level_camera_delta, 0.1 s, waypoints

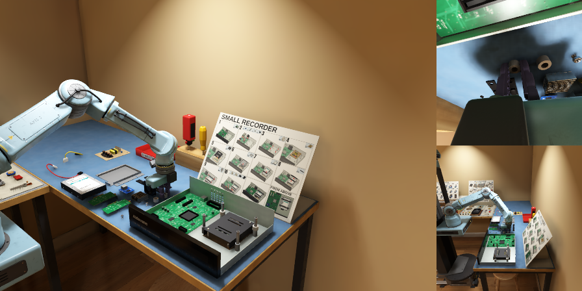R -182 643 1145, 1 100 0, -64 1 -77, 17. Base. Camera 656, 1 37 93, 100 -2 0

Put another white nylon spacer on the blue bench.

R500500500500499501510 B500500500
